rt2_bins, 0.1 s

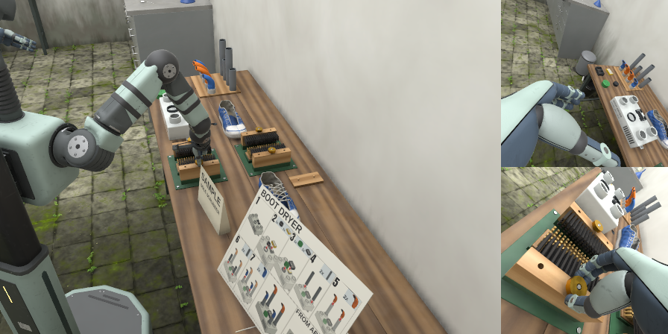R 463 -335 90, -1 -1 -100, 90 43 -1, 22, tips 12 22 104, 20 57 106, 6 56 106, -8 35 48. L 478 312 450, 36 -84 -42, -77 -51 38, 81, tips 13 10 103, 18 -89 104, 3 -89 105, -11 -90 102. Base. Camera -664 -907 967, 77 25 -59, 32 -95 1

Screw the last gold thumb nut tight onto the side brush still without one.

0 128 128 128 127 128 91 233 129 130 127 128 127 127 127 126 127 128 128 128 128 128 128 128 128 128 0 128 128 128 128 128 128 128 128 128 128 128 128 128 128 128
